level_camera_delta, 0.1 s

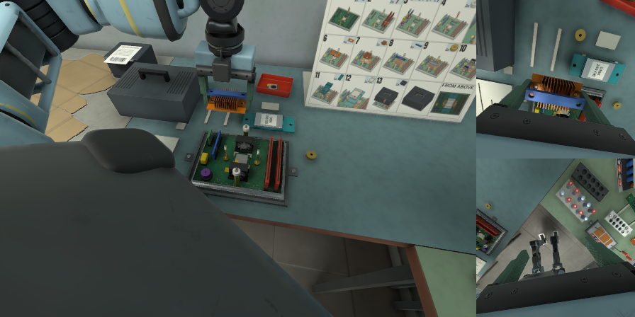R 306 83 -28, 0 100 0, 73 0 -69, 110. L -25 298 387, -1 100 1, 98 1 -19, 91. Base. Head 43 54. Camera 399, 0 81 59, 100 0 0

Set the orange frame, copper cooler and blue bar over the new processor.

R500500500 L514499453499500500494 B500500500
